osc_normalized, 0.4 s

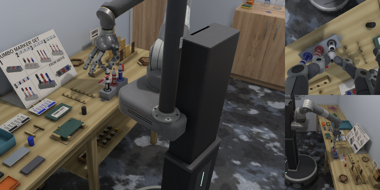R 529 -132 988, 2 4 -100, 31 95 4, 7, tips 0 -17 176, 30 103 172, 0 13 178, -30 106 171. Camera -494 801 1717, 53 -64 -55, -75 -66 4

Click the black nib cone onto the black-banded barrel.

[-0.007, -0.001, -0.019, 0.006, -0.001, 0.004, 1.00, 0.000, 0.000, 0.000, 0.000, 0.000, 0.000, 0.000, 0.000, 0.000, 0.000, 0.000, 0.000]
